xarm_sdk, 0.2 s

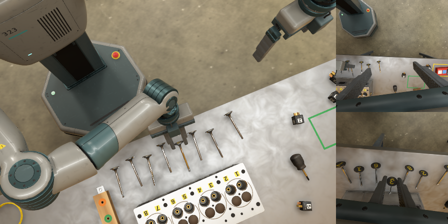R 568 163 914, 39 -2 -92, 23 97 8, 31. L 522 479 1199, 0 0 -100, 0 100 0, 128. Base. Camera 636 76 1872, -17 12 -98, 55 83 0
right.set_servo_cartesian([567.9, 163.4, 914.3, 174.8, 22.6, 164.5])
right.set_gripper_position(203)
left.set_servo_cartesian([522.3, 478.6, 1199.0, -179.9, -0.1, -180.0])
left.set_gripper_position(850)
base.move(0.0, 0.0, 0.0)

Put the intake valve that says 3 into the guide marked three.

right.set_servo_cartesian([569.0, 163.2, 953.7, 170.5, 13.9, 156.1])
right.set_gripper_position(137)
left.set_servo_cartesian([522.2, 478.9, 1198.9, -179.9, -0.1, -180.0])
base.move(0.1, 0.2, 0.0)
